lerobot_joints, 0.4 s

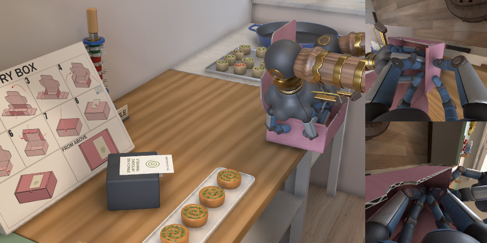R joints -22 0 20 73 56 -81 -59, 496 6 32, -4 82 -58, 69 44 58, 0, tips 0 -11 180, 7 0 178, -2 9 178, -10 -1 179. L joints -53 -9 42 94 45 -79 -35, 496 27 82, 4 -64 -77, -73 50 -46, 50, tips 0 38 179, 32 0 178, 0 -32 178, -36 2 179. Torso joints 625. Base. Camera 158 1192 647, 45 -78 -43, -87 -50 -1
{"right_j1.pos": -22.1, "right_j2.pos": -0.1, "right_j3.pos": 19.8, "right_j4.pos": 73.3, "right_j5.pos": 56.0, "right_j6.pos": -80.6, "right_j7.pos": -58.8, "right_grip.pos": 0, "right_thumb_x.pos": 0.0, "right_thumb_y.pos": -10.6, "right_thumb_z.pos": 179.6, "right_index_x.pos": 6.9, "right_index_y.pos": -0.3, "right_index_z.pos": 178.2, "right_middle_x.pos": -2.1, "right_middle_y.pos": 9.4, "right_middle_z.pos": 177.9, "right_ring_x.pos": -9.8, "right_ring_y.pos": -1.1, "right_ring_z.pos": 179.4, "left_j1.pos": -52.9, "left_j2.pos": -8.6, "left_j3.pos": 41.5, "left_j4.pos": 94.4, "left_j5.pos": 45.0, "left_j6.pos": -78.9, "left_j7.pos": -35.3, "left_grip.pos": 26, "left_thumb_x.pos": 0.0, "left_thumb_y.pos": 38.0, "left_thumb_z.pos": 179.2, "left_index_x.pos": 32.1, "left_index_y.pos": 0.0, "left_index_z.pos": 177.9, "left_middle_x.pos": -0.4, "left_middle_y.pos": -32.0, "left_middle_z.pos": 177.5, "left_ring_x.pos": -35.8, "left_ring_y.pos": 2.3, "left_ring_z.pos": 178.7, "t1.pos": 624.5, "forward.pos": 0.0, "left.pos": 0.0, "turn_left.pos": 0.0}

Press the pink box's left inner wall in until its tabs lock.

{"right_j1.pos": -22.6, "right_j2.pos": 0.1, "right_j3.pos": 19.1, "right_j4.pos": 73.1, "right_j5.pos": 56.5, "right_j6.pos": -79.8, "right_j7.pos": -58.5, "right_grip.pos": 0, "right_thumb_x.pos": 0.0, "right_thumb_y.pos": 1.8, "right_thumb_z.pos": 172.7, "right_index_x.pos": -7.8, "right_index_y.pos": 1.7, "right_index_z.pos": 169.4, "right_middle_x.pos": 0.8, "right_middle_y.pos": -4.5, "right_middle_z.pos": 170.1, "right_ring_x.pos": 6.6, "right_ring_y.pos": -0.8, "right_ring_z.pos": 169.7, "left_j1.pos": -53.1, "left_j2.pos": -8.2, "left_j3.pos": 41.0, "left_j4.pos": 93.4, "left_j5.pos": 45.7, "left_j6.pos": -78.1, "left_j7.pos": -35.7, "left_grip.pos": 16, "left_thumb_x.pos": 0.0, "left_thumb_y.pos": 30.4, "left_thumb_z.pos": 177.3, "left_index_x.pos": 27.2, "left_index_y.pos": 0.0, "left_index_z.pos": 176.3, "left_middle_x.pos": -0.4, "left_middle_y.pos": -28.5, "left_middle_z.pos": 176.3, "left_ring_x.pos": -28.0, "left_ring_y.pos": -0.4, "left_ring_z.pos": 176.1, "t1.pos": 624.4, "forward.pos": 0.0, "left.pos": 0.0, "turn_left.pos": 0.0}
